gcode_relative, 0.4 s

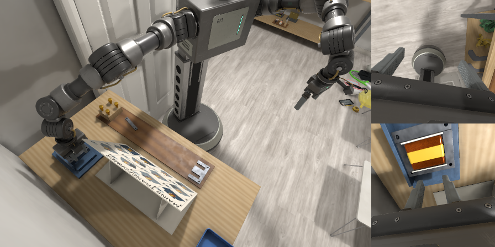R 244 -832 85, 0 0 -100, -37 93 0, 38. L 611 70 279, 0 0 -100, 0 -100 0, 110. Base. Camera 785 -710 901, -45 36 -82, 54 84 7

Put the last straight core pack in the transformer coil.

T1 G91 G1 X-28.5 Y39.0 Z16.5 A-0.2 B-0.2 C27.7 S31.6
